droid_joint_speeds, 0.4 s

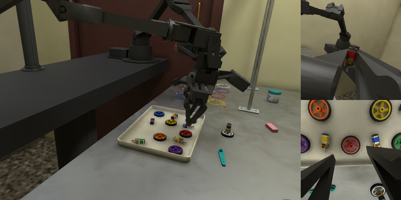R joints 38 59 40 5 86 21, 496 -105 57, -11 2 -99, -29 96 5, 44. L joints 27 47 81 95 101 55, 393 74 216, -53 -83 18, -84 54 3, 11. Camera 607 -623 296, -37 86 -35, 91 41 4

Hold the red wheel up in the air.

[-0.05, 0.01, 0.05, 0.12, -0.05, -1.69, 0.35, 0.00, 0.00, 0.00, 0.00, 0.00, 0.00, 0.99]
